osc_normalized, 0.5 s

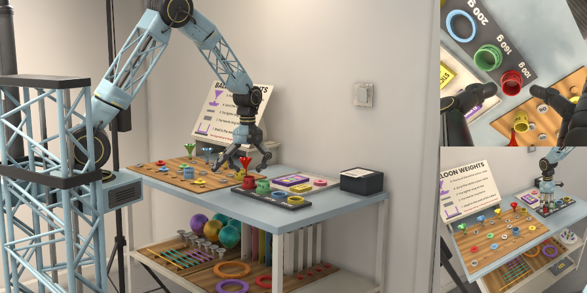R 621 -229 89, 1 0 -100, -54 84 -1, 56, tips 0 -40 163, 30 125 157, 0 39 165, -30 124 157. Camera -1037 -1295 584, 79 57 -20, 58 -81 -1

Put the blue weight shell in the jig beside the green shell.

[0.042, 0.686, 0.024, 0.000, 0.000, 0.000, 0.27, 0.000, 0.000, 0.000, 0.000, 0.000, 0.000, 0.000, 0.000, 0.000, 0.000, 0.000, 0.000]
